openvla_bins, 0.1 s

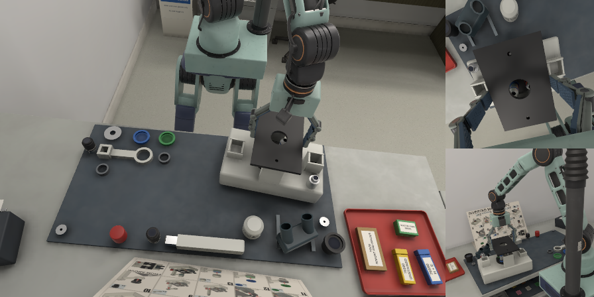R 146 -29 741, -5 56 83, -98 -19 6, 123. Base. Camera 767, 5 -56 -83

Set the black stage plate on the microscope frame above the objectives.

128 129 129 128 128 128 203 128 128 128
